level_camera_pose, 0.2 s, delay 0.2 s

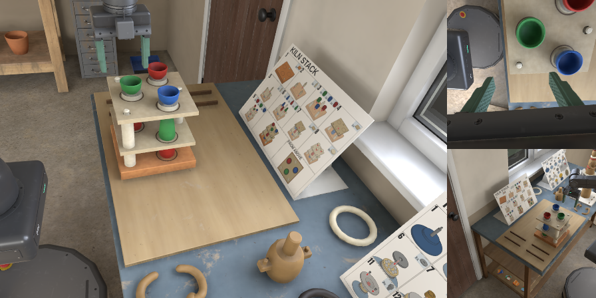R -170 389 690, 1 100 1, 91 -1 41, 80. Base. Camera 724, 8 66 75, 99 -13 0
R457597423501600501591499541080 B500500500

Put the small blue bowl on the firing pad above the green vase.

R438594415500600500591500541080
